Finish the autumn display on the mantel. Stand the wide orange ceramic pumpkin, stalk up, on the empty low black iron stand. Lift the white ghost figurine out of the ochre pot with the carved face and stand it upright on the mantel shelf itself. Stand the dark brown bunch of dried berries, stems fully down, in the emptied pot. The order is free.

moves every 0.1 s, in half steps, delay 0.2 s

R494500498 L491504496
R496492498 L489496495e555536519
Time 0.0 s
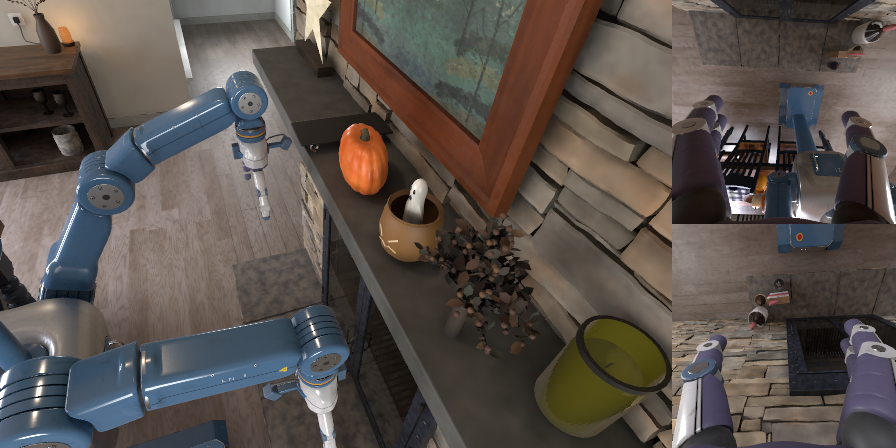C544 R499683320500600500467500594126t500425646i512574647m488574647e417618292 L463648427500600500533500406126t500575645i512426647m488426647e389623401

R496480498e549508518 L491486496e553522518
R496466498e547492517 L491470496501500498500e553506518
R494452498e547484517 L491458496e559502520
R494444500e547482517 L488450497e566506523
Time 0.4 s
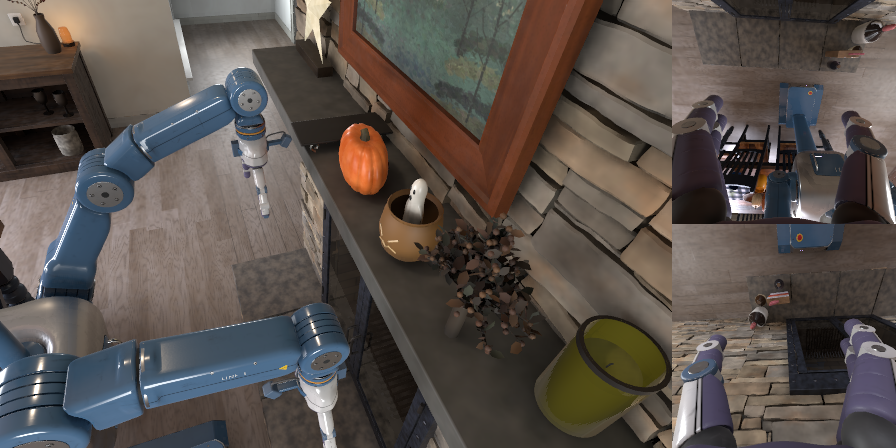C544 R499679320500600500467500594126t500425646i512574647m488574647e417615292 L463644427500600500533500406126t500575645i512426647m488426647e389620401

R494448500e547484517 L488454497e566508523
R496456498e550484516 L488464497e559502520
R496460498e550484516 L489468495e555500519
R494458498e550484516 L489466495e555500519
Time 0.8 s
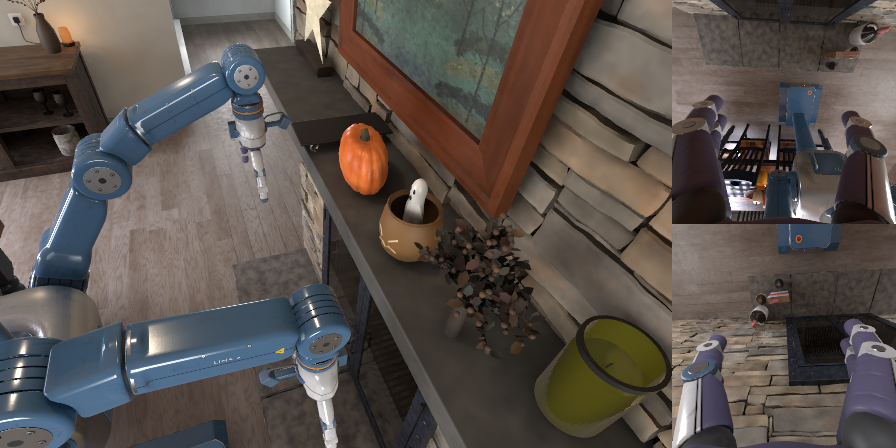C544 R499668320500600500467500594126t500425646i512574647m488574647e417606292 L463633427500600500533500406126t500575645i512426647m488426647e390612401

R494456498e549484518 L487464495e557500519
R494464498e551484517 L487472495e549494518
R494480498e551494517 L486486496e545502517
hold
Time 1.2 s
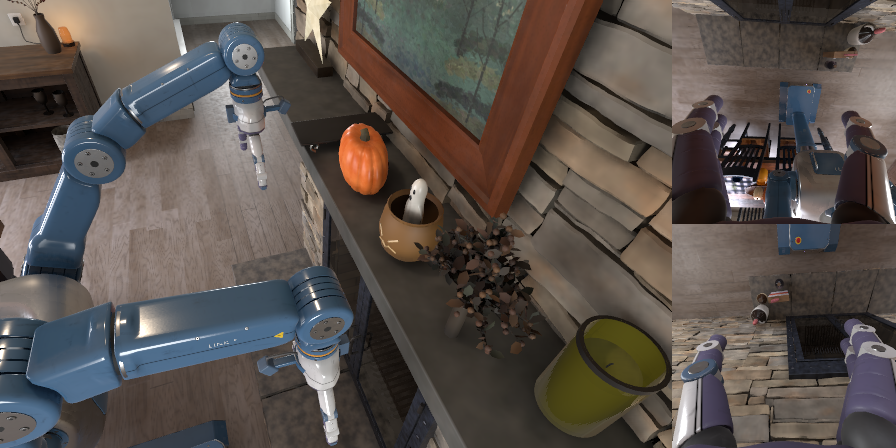C544 R499660320500600500467500594126t500425646i512574647m488574647e417597292 L463625427500600500533500406126t500575645i512426647m488426647e389602401

hold
L491508496
hold
hold
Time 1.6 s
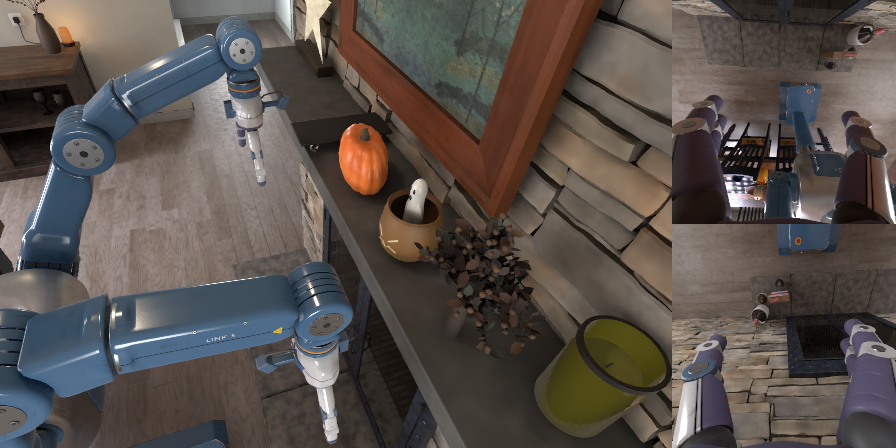C544 R499660320500600500467500594126t500425646i512574647m488574647e417595292 L462624427500600500533500406126t500575645i512426647m488426647e388600401

L493500495503506497500
L502498494509516495500
L510496491512524492500
R496498498 L516494492515528491500
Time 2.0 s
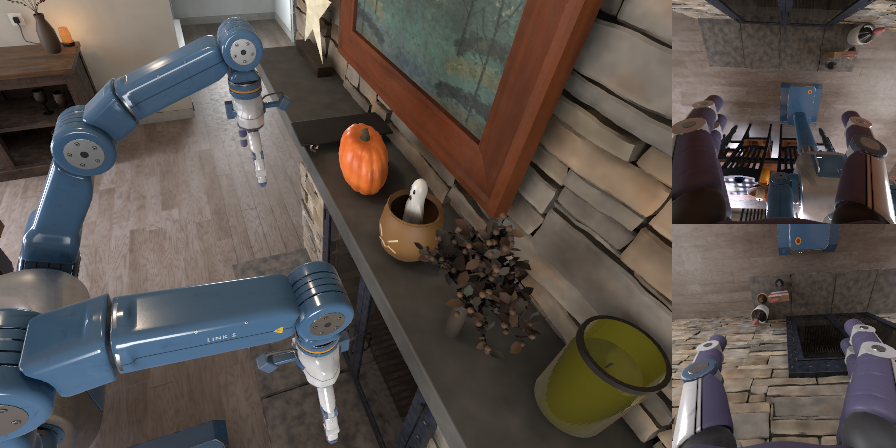C544 R499660320500600500467500594126t500425646i512574647m488574647e417595292 L463624427501600502530501405126t500575645i512426647m488426647e388600400

L518492492516530492500
L518494492516532492500
L516492492517532490500
L516492492517532490500
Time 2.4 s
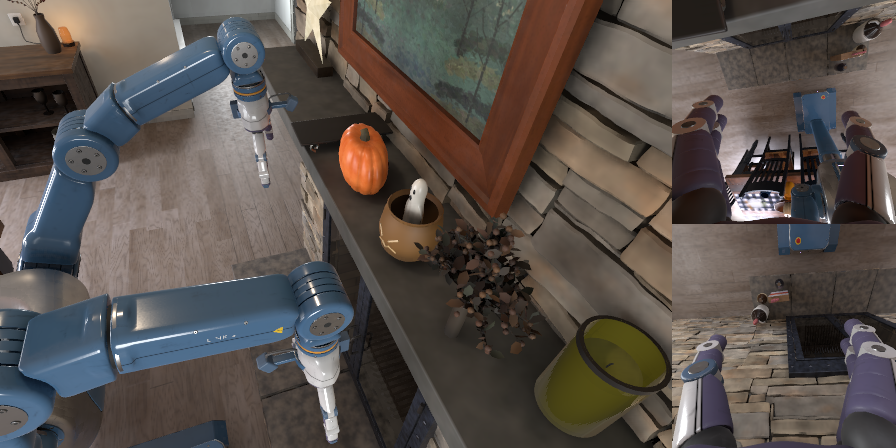C544 R499660320500600500467500594126t500425646i512574647m488574647e417595292 L469622426508599511510511401126t500575645i512426647m488426647e390600397

L516490492516532492500
L516490492518532492500
L518492492518532492500
L518492494518532492500
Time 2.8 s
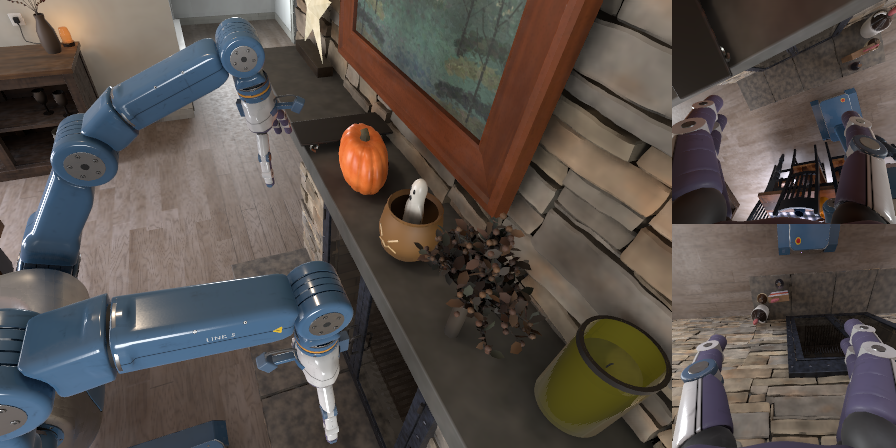C544 R499659320500600500467500594126t500425646i512574647m488574647e417595292 L476619426518596520487523403126t500575645i512426647m488426647e391600394

L516490494518530492500
L514488493518530492500
L515488491520532493500
L516488492520532493500
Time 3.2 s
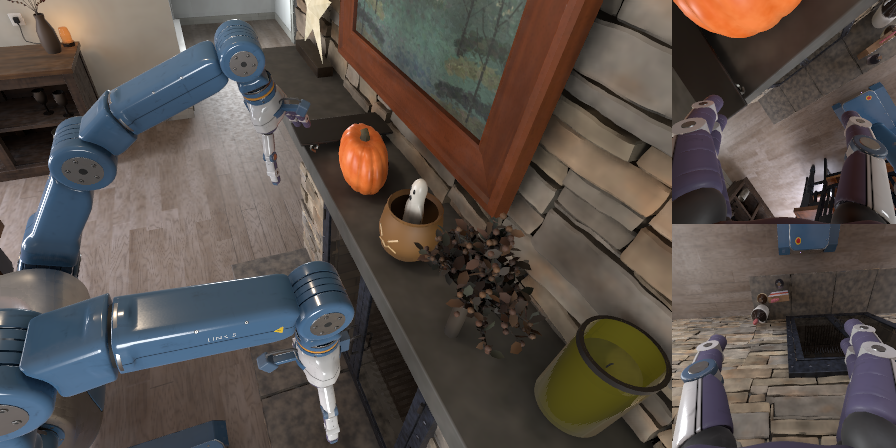C544 R499660320500600500467500594126t500425646i512574647m488574647e417595292 L483615425529591529465538414126t500575645i512426647m488426647e391600391

L516488492519532495500
L516488492521532496500
L516488492521532496500
L514486493519530495500
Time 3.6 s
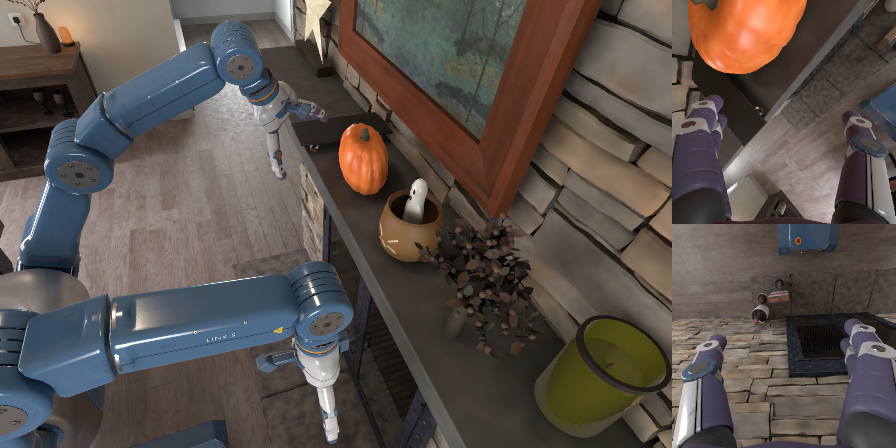C544 R499659320500600500467500594126t500425646i512574647m488574647e417595292 L489611424540585534448551432126t500575645i512426647m488426647e391600389

L514486493521530496500
L515488491521530496500
L515490491521530496500
L515492491520530498500
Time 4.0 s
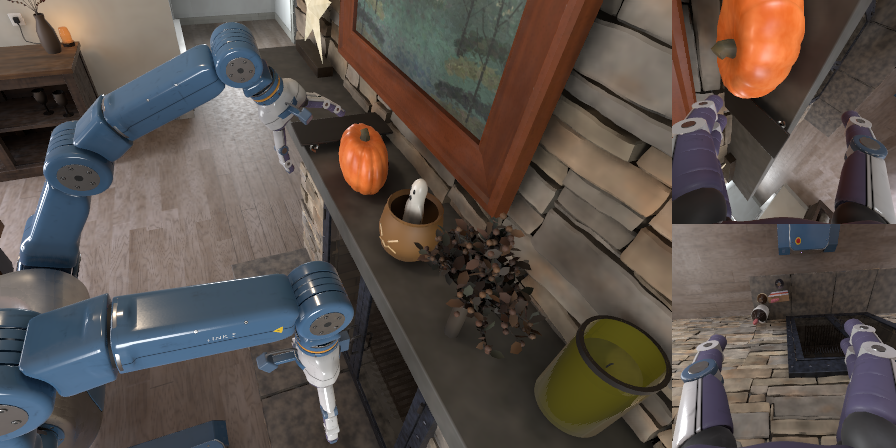C544 R499659320500600500467500594126t500425646i512574647m488574647e417595292 L495607423549579537436562454126t500575645i512426647m488426647e391600387

L517494490522530499500
L519496486524530499500
L520502484524526499500
L518506484523522501500
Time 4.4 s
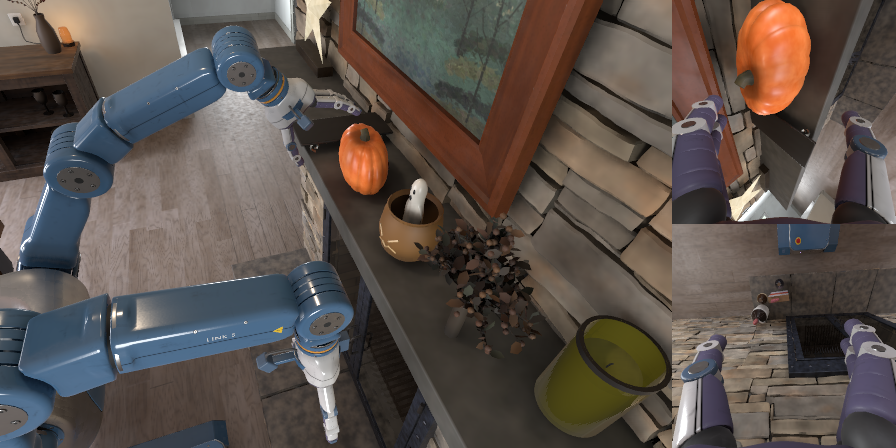C544 R499659320500600500467500594126t500425646i512574647m488574647e417595292 L501605421558573537429567479126t500575645i512426647m488426647e392601386

L515510485522518500500
L512512486520514500500
L505512489515510500500
L496508494506504500500
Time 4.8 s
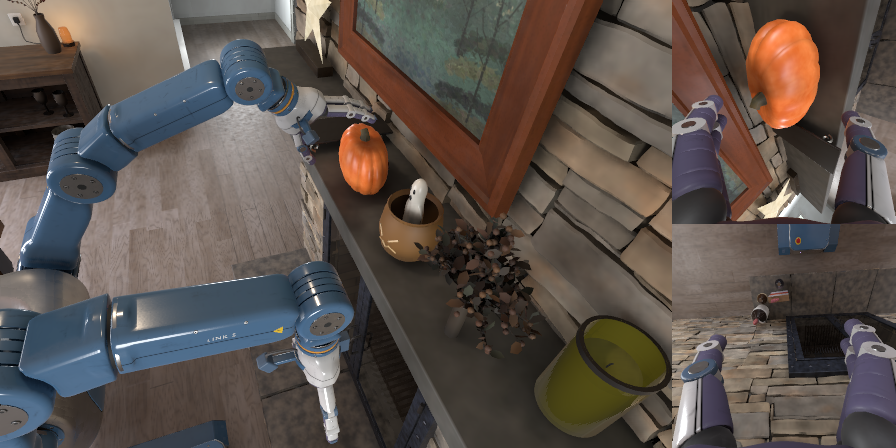C544 R499660320500600500467500594126t500425646i512574647m488574647e417595292 L507605419563567540427568500126t500575645i512426647m488426647e393602384

hold
hold
hold
hold
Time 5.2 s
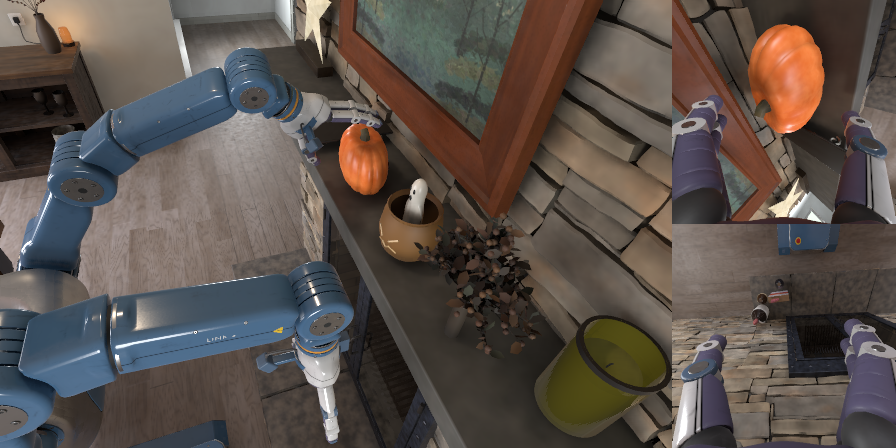C544 R499659320500600500467500594126t500425646i512574647m488574647e417595292 L509606418563566541427568503126t500575645i512426647m488426647e394602383

L487504495
L483504495
hold
hold
hold
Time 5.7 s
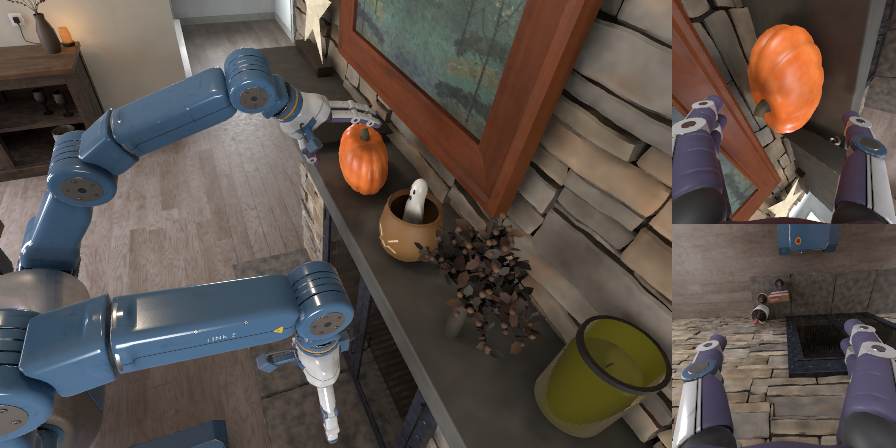C544 R499660320500600500467500594126t500425646i512574647m488574647e417595292 L508606418563566541427568503126t500575645i512426647m488426647e393602383

hold
L508524501506502500500
L528544505513502501500
L535554510514502502500
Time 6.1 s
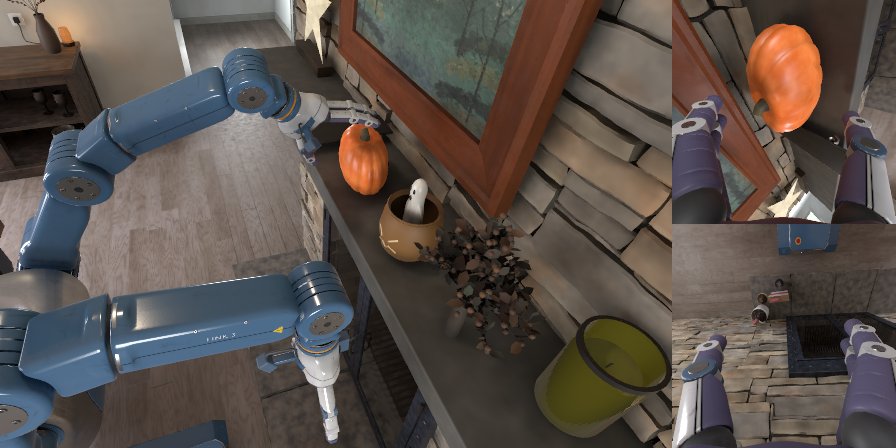C544 R499659320500600500467500594126t500425646i512574647m488574647e417595292 L509607418563565542427568504126t500575645i512426647m488426647e394602383

L530552512510502502500
L520544515506502502500
L508532512
L495518507
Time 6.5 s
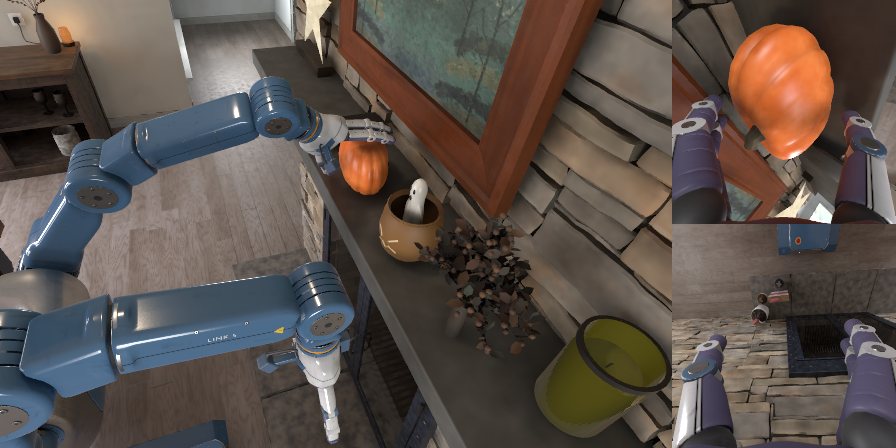C544 R499660320500600500467500594126t500425646i512574647m488574647e417595292 L518617422562564546425566509126t500575645i512426647m488426647e401607384

hold
L491512501
Lt500502499
hold
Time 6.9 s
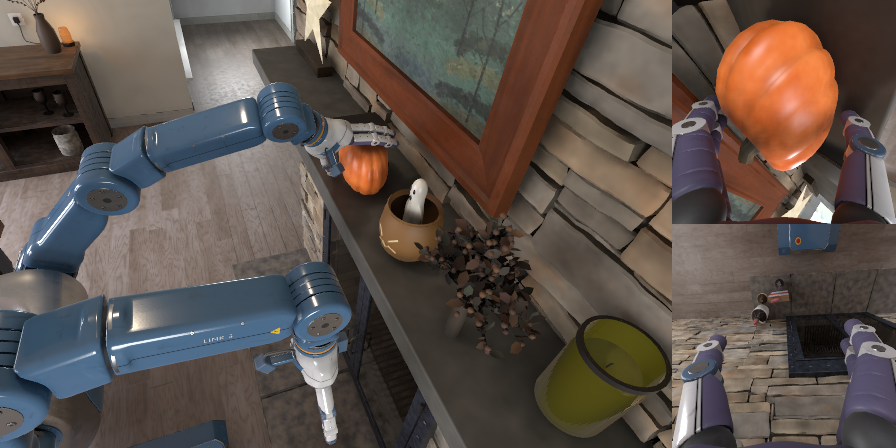C544 R498659320500600500467500594126t500425646i512574647m488574647e417595292 L519618422562564546425566510126t500574646i512426647m488426647e402608385

Lt500496500i500505500m500505500
hold
Lt500495500i500505500m500505500
Lt500496500i500504500m500504500
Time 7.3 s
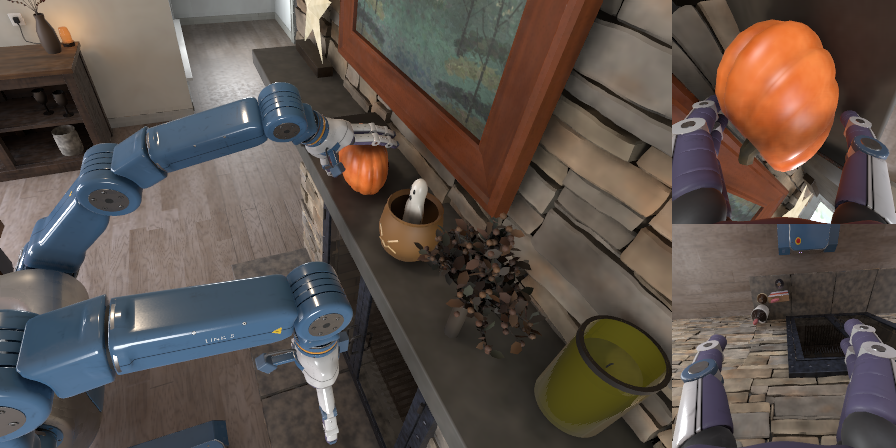C544 R498659320500600500467500594126t500425646i512574647m488574647e417595292 L519618423561564546425565510124t500572646i512430647m488430647e403609385

Lt500497500i500505500m500505500
Lt500497500
Lt500497500i500504500m500504500
Lt500502500i500504500m500504500
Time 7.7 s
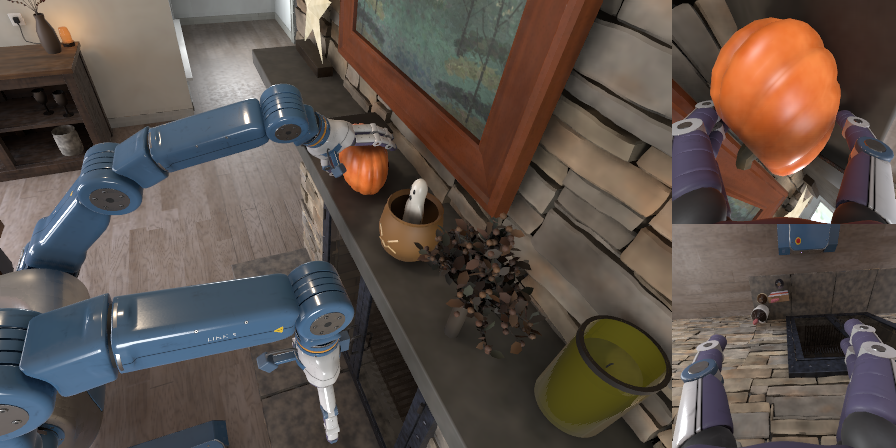C544 R499660320500600500467500594126t500425646i512574647m488574647e417595292 L519619423562564546425566509115t500568646i512436647m488436647e402608385

Li500504500m500504500
Li500504500m500504500
Li500504500m500504500
Lt500499500i500504500m500504500
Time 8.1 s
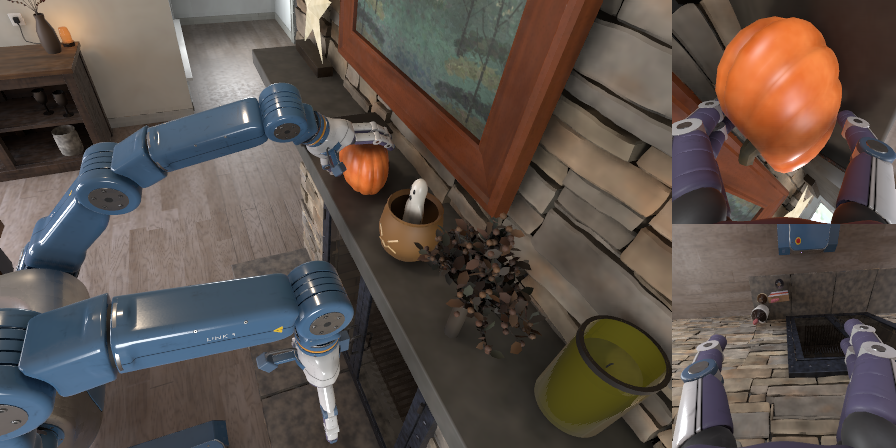C544 R499659320500600500467500594126t500425646i512574647m488574647e417595292 L520618423563563546426566510111t500570646i512442647m488442647e402608385

Li500504500m500504500
Li500499500m500504500
Li500499500m500504500
Lm500504500
Lm500500499
Lt500484502i500508501m500508501
Lt500472502i500518501m500517500
Lt500464501i500525500m500525500
Li500526500m500526499
Lt500466500i500528500m500528499
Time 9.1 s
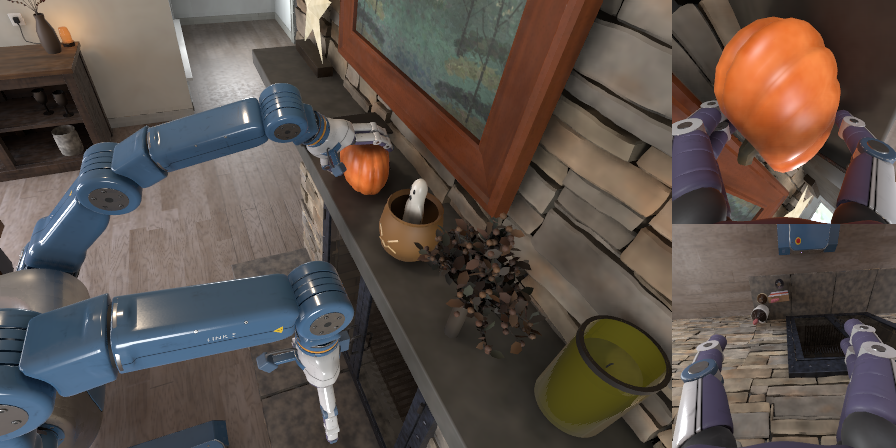C544 R499659320500600500467500594126t500425646i512574647m488574647e417595292 L520618423562563546426566510104t500565646i512442647m488445646e402608385

L484512498m500529499
hold
L482512497
hold
L484512498
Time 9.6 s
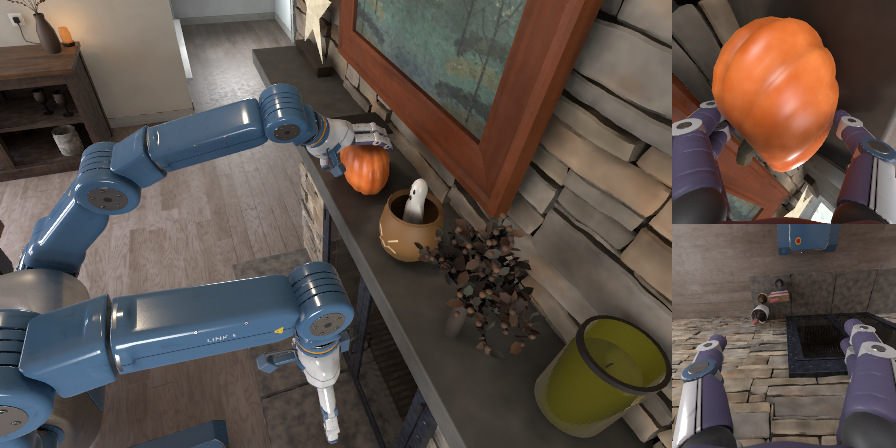C544 R499659320500600500467500594126t500425646i512574647m488574647e417595292 L519618423562563546426566510103t500563646i512441647m488445646e402608385

hold
L486512498
hold
hold
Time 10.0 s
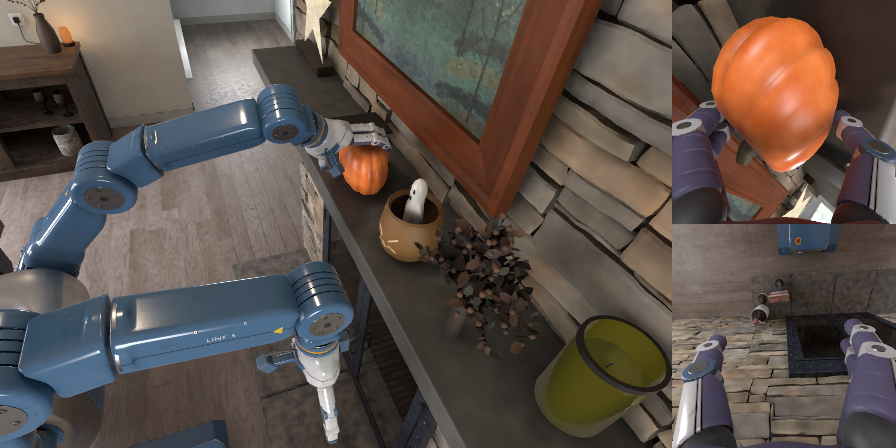C544 R499659320500600500467500594126t500425646i512574647m488574647e417595292 L519618423562563546426566510103t500563646i512441647m488445646e401607384

L486504498
L482496497
L476488496
L471484497
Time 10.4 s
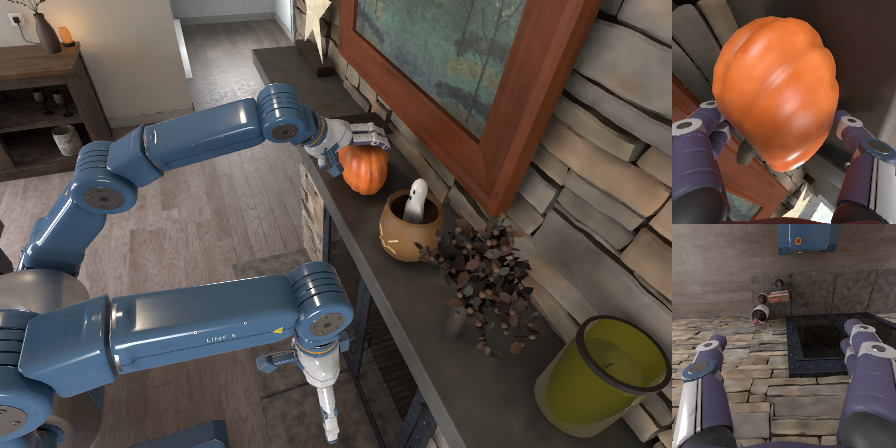C544 R499660320500600500467500594126t500425646i512574647m488574647e417595292 L518617423562564546425566510101t500562646i512443647m488446647e401607384

L471482497
L473484497
L477490497t500468500m500520498
hold
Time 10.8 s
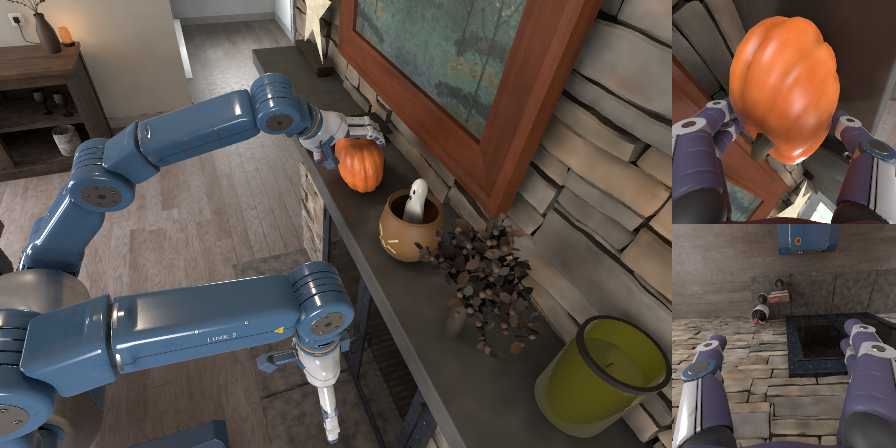C544 R499659320500600500467500594126t500425646i512574647m488574647e417595292 L516614423562564546425566509094t500562646i512448648m488453647e399606385

hold
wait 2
L483504495
L478498500
L472490510501502498500
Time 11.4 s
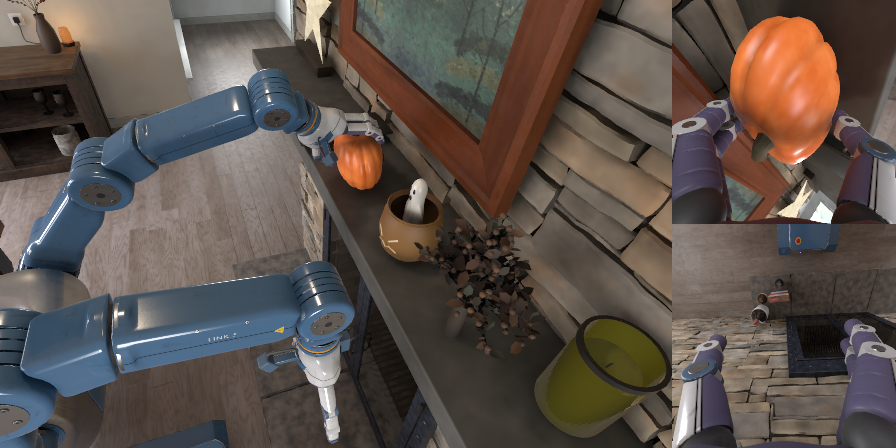C544 R499660320500600500467500594126t500425646i512574647m488574647e417595292 L515613423562564546425566509094t500562646i512448648m488453647e399606385

L464480524
L457470536501502498500
L453466545501502498500
L453470556501502498500
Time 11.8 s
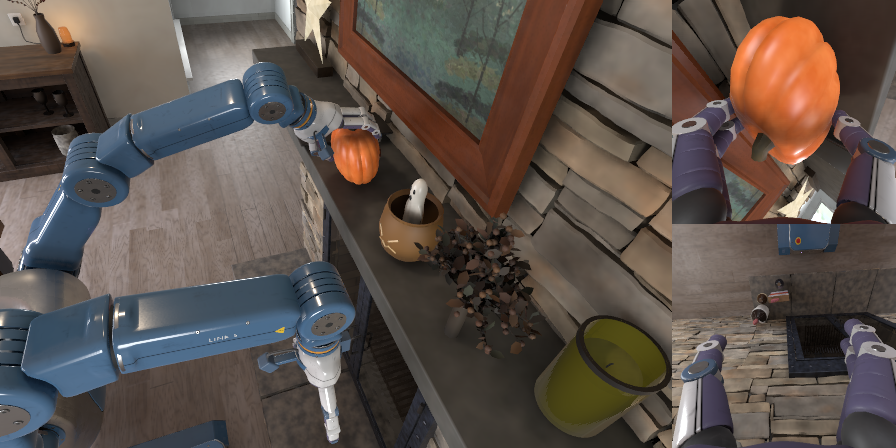C544 R499660320500600500467500594126t500425646i512574647m488574647e417595292 L512609427563563545426567510094t500562646i512448648m488453647e396603387

L455478561
L455484566
L459494563502500501500
L462500560501498503500
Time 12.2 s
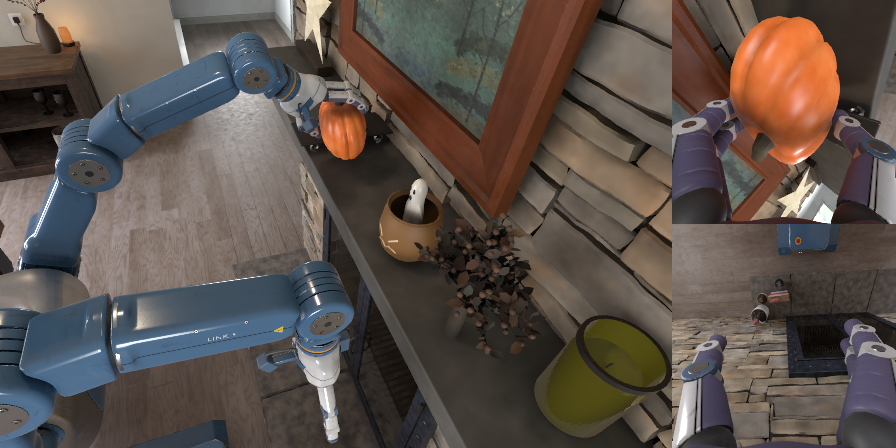C544 R499660321500600500467500594126t500425646i512574647m488574647e417595292 L505603440564563545427567511094t500562646i512448648m488453647e391601395

L467504553
L470510546499498502500
L474510537498498504500
L476510527
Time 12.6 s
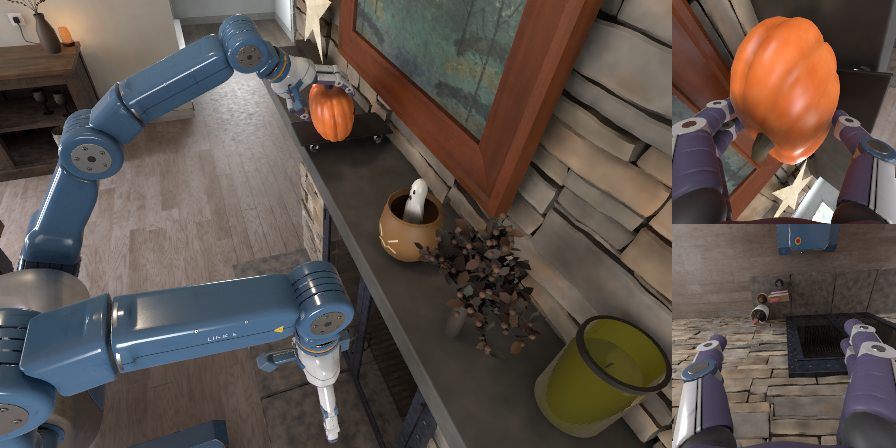C544 R499660321500600500467500594126t500425646i512574647m488574647e417595292 L500603454563564545425566510094t500562646i512448648m488453647e390601402

L479510515
L480506502
hold
hold
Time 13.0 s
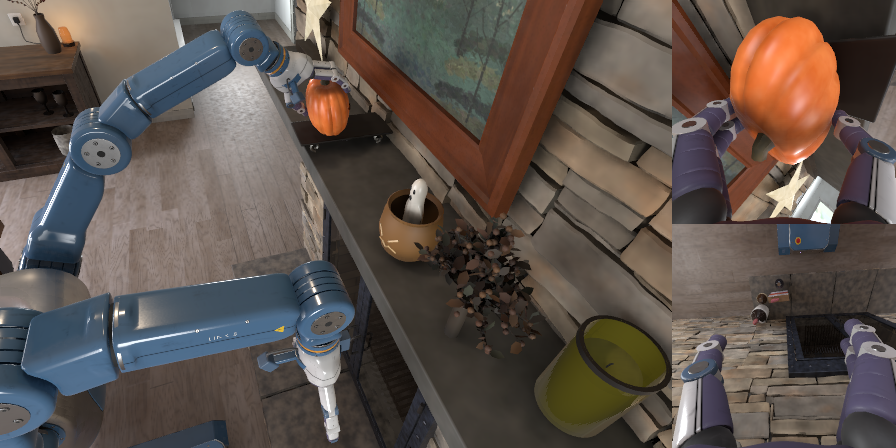C544 R499660321500600500467500594126t500425646i512574647m488574647e417595292 L499604460561565545424564509094t500562646i512448648m488453647e391603405

hold
hold
L489514495
L491522496
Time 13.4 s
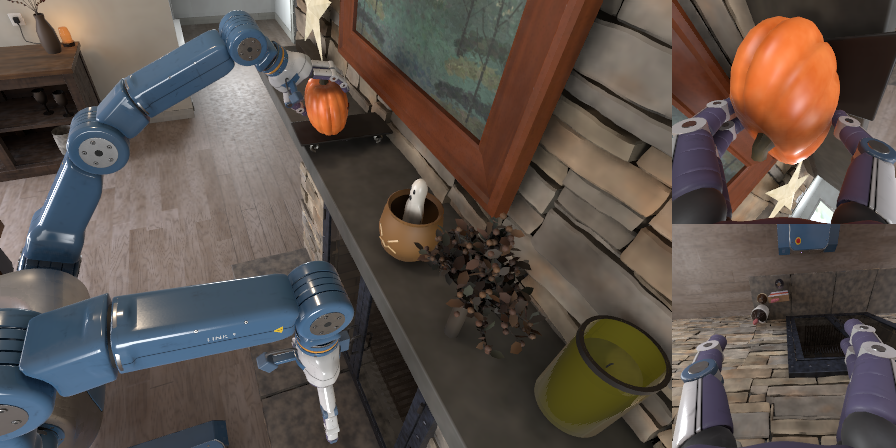C544 R499659320500600500467500594126t500425646i512574647m488574647e417595292 L499604460561565545424564509094t500562646i512448648m488453647e391602405

L491522496
L487516495
L487512495
L488512497
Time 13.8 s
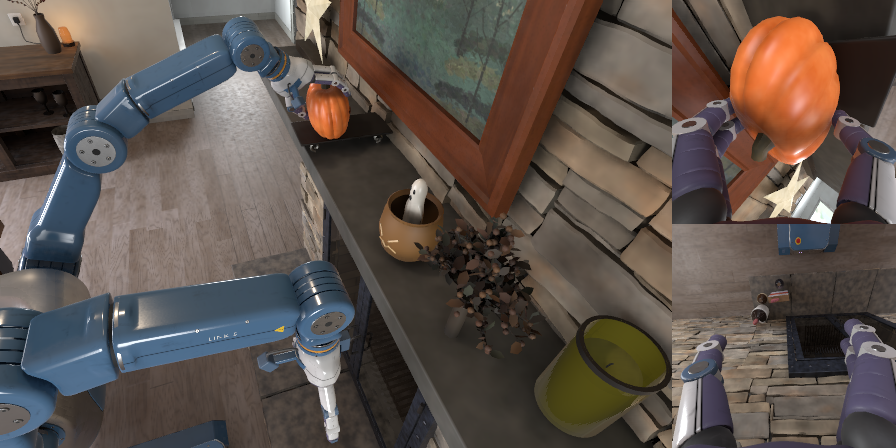C544 R499660321500600500467500594126t500425646i512574647m488574647e417595292 L500607460561565545424565509094t500561646i512448647m488452647e389601405

L489510500499500502500
hold
L490510498
Lt500477502i500518500m500517499
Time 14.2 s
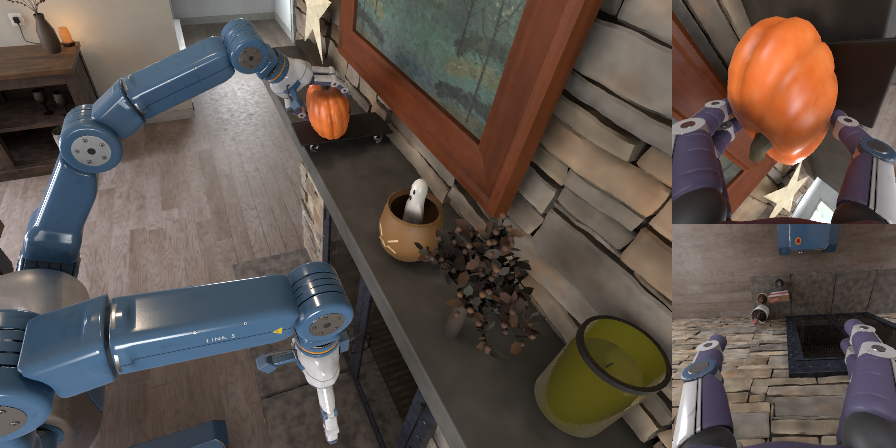C544 R499659320500600500467500594126t500425646i512574647m488574647e417595292 L499607460561565545424565510094t500560646i512447647m488451647e389601405

Lt500492501i500506500m500506500
L488512497t500501500i500499500m500499500
Lt500503499i500497500m500497500
Lt500506499i500496500m500496500
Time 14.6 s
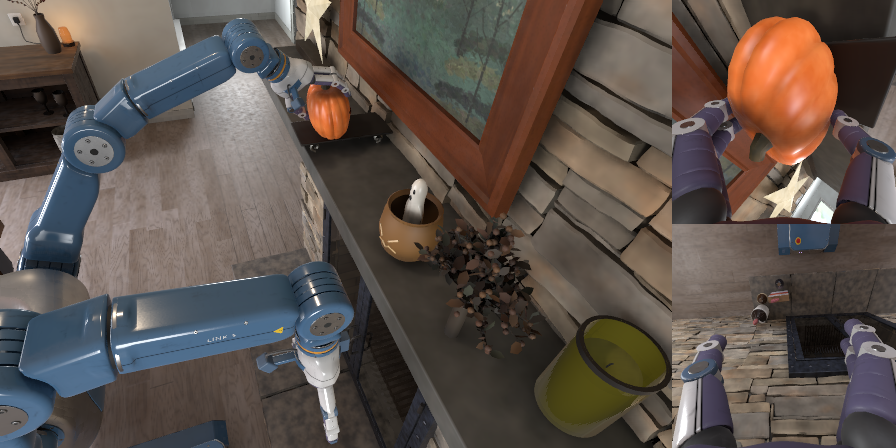C544 R499659320500600500467500594126t500425646i512574647m488574647e417595292 L499607460561565545424565510096t500560646i512445647m488450647e389601405

L488508497t500508499i500490500m500488500
Lt500504500i500489500m500487500
Lt500501500i500493499
Lt500498501i500501500m500497500
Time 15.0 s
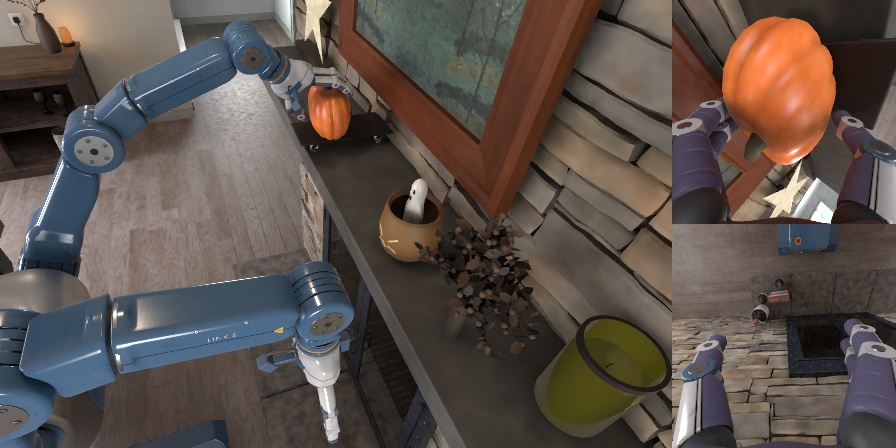C544 R499660320500600500467500594126t500425646i512574647m488574647e417595292 L499608460561565545424564509107t500565645i512440647m488443647e389601405

Lt500498500m500501500
Li500503500m500502500
hold
L487502495
L475490487
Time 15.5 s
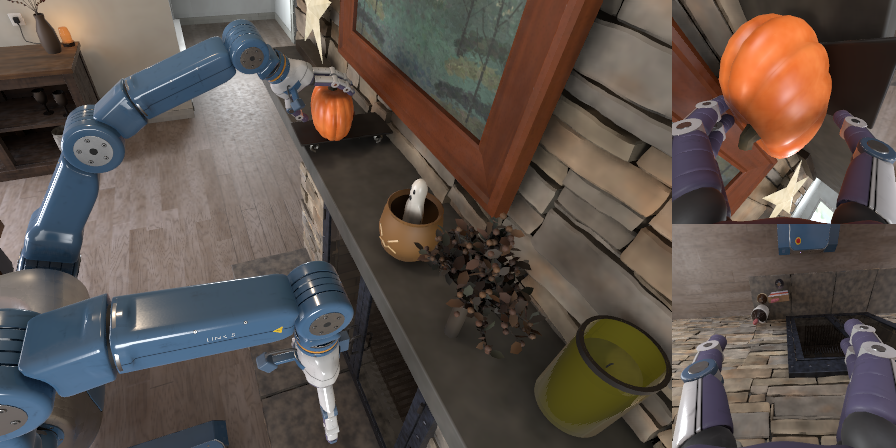C544 R499659320500600500467500594126t500425646i512574647m488574647e417595292 L499608460561565545424564509112t500565645i512436647m488435647e389601405

L465476475
L463464450493502495500
L469462429483504489500
L483470426474504485500
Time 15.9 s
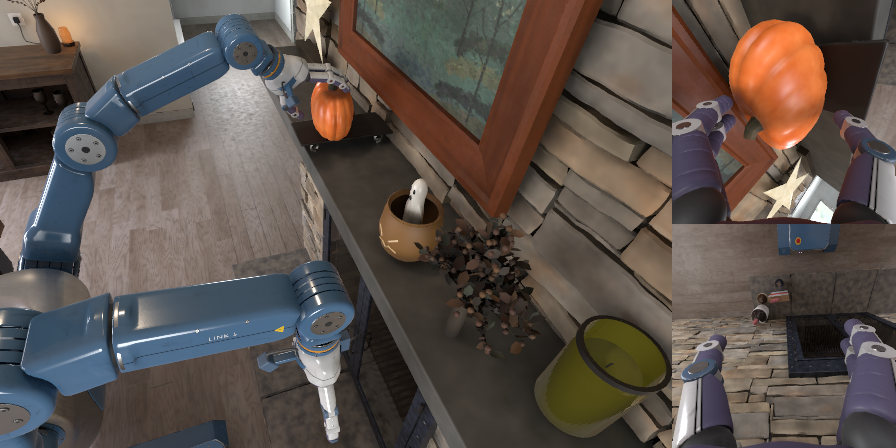C544 R499660321500600500467500594126t500425646i512574647m488574647e417595292 L495603455562565543425565509112t500565645i512436647m488436647e385598402

L496484433468504484500
L504498443465504485500
L508504449463504485500
L511506453463504485500
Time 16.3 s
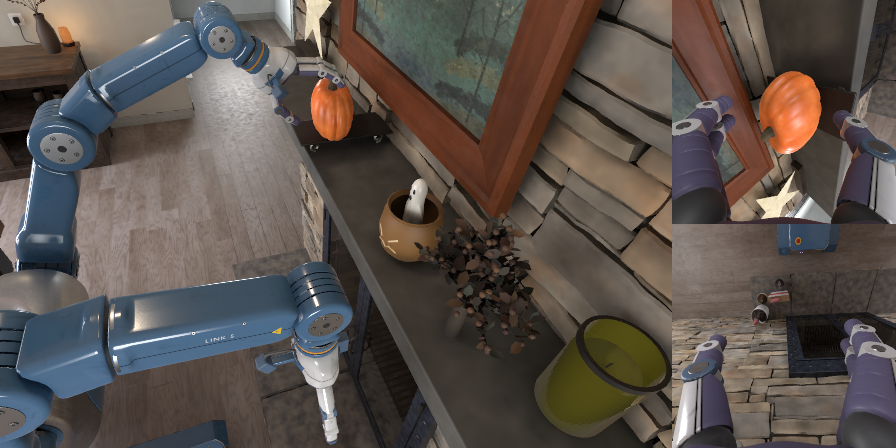C544 R499659320500600500467500594126t500425646i512574647m488574647e417595292 L495598441570566527433574495112t500565645i512436647m488436647e381596399

L510502450461504484500
L509502452463504485500
L512504451463502485500
L515506454462502486500
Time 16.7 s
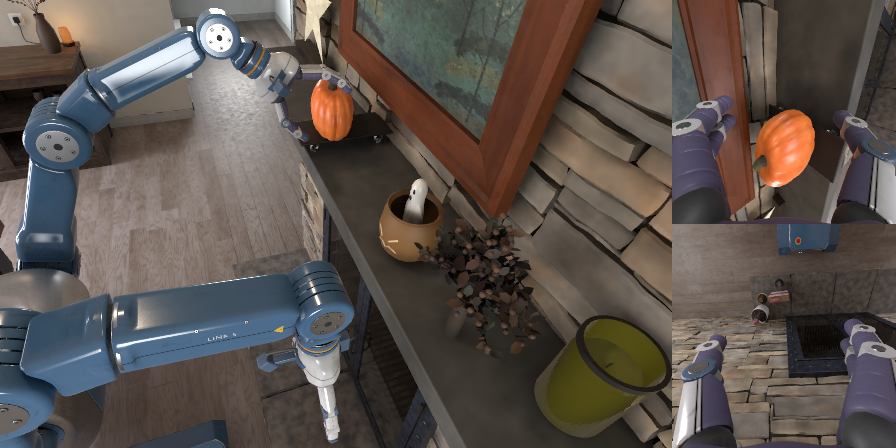C544 R499659320500600500467500594126t500425646i512574647m488574647e417595292 L499599432577563510440577478112t500565645i512436647m488436647e380595399

L517506455462504488500
L517506455462504488500
L517506455462504488500
L515504454463504489500
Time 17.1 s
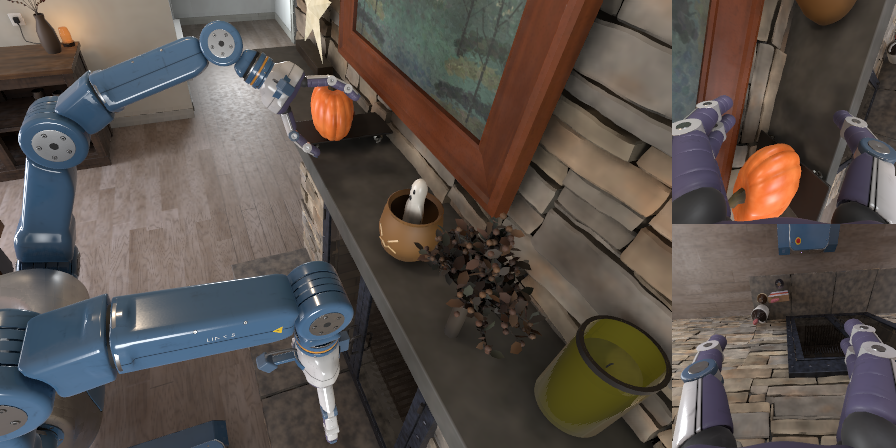C544 R499659320500600500467500594126t500425646i512574647m488574647e417595292 L504600421583555490447572455112t500565645i512436647m488436647e378595398

L516504452462502488500
L516504452463502491500
L518504451461504490500
L517504453463504491500
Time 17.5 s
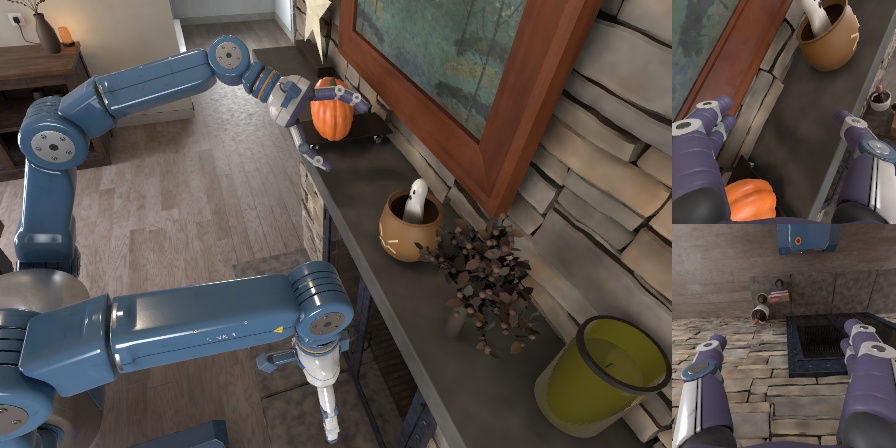C544 R499659320500600500467500594126t500425646i512574647m488574647e417595292 L509600412586545477451563439112t500565645i512436647m488436647e379595398

L517504453462502493500
L517504453460502492500
L517502453462504493500
L517502453464504493500
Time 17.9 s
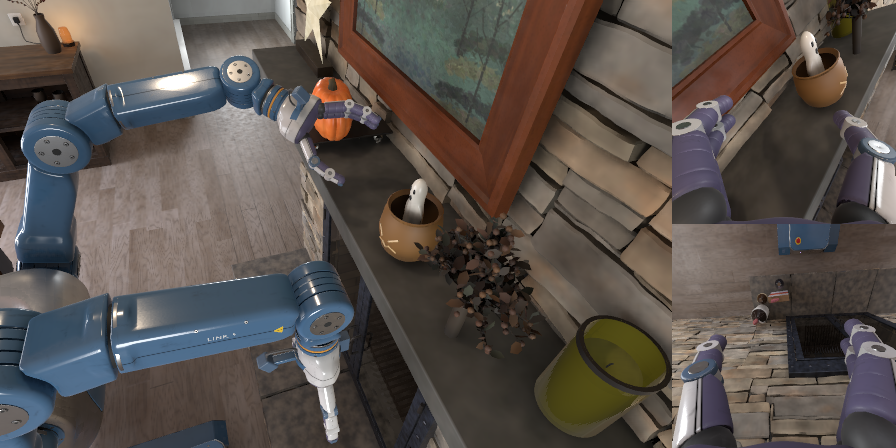C544 R499659320500600500467500594126t500425646i512574647m488574647e417595292 L515601401588530463453543423112t500565645i512436647m488436647e381595395

L516504457467502495500
L514504462472502495500
L511500470478502495500
L501500481488502497500
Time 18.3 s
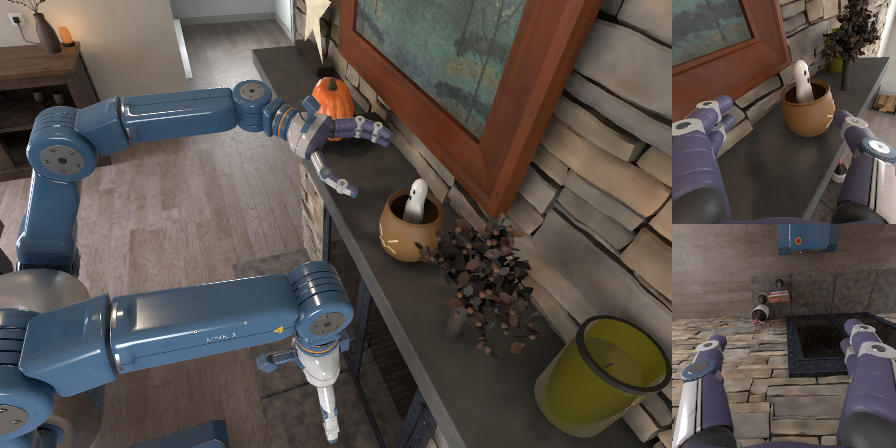C544 R499659320500600500467500594126t500425646i512574647m488574647e417595292 L519602392588517456453525415112t500565645i512436647m488436647e385597392

L495498491
L493498497
hold
L495500496498500499500t500495500i500506500m500505500
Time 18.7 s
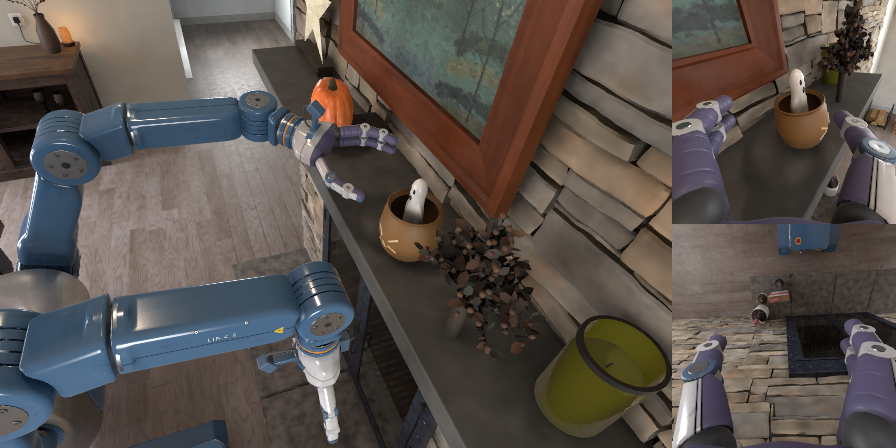C544 R499659320500600500467500594126t500425646i512574647m488574647e417595292 L521601390588513455453521414112t500565645i512436647m488436647e386597391

L505502483490500498500t500489500i500512500m500511500
L514504467481502499500t500489500i500512500m500511500
L524504454475504498500t500492500i500512500m500511500
L530502450473504497500t500495500i500512500m500511500
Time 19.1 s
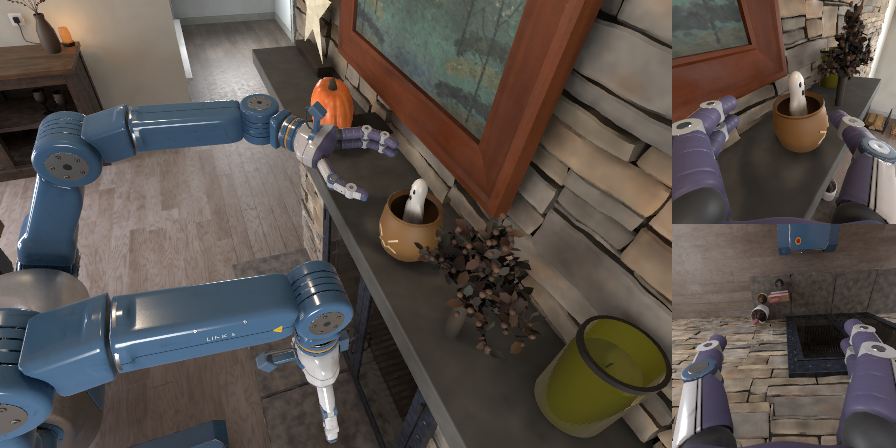C544 R499659320500600500467500594126t500425646i512574647m488574647e417595292 L523602387588509454453515413094t500556645i512446647m488444647e388598389

L534504449476502496500t500495500i500512500m500511500
L534502456482502497500t500494500i500512500m500511500
L528502464490502498500t500492500i500512500m500511500
L521502476t500491500i500506500m500512500
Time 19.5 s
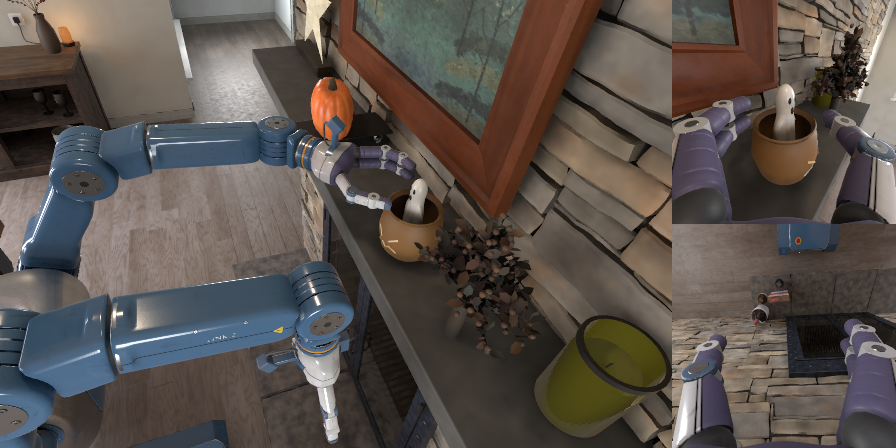C544 R499660320500600500467500594126t500425646i512574647m488574647e417595292 L530602378587501451451502413077t500551645i512458647m488455647e394602386

L508502486t500491500i500505500m500505500
Lt500491500i500504500m500505500
Lt500498500i500503500
Lt500490498i500510498m500511498
